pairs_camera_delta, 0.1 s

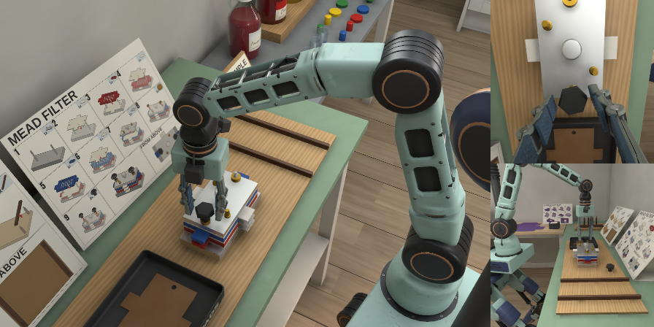R -84 90 1141, -1 69 73, 97 18 -16, 52. Base. Camera 1824, 1 -69 -73

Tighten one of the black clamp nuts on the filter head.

position x=+0 y=+0 z=+0 rotation rx=+0.1 ry=-18.6 rz=-19.6 grip=-40
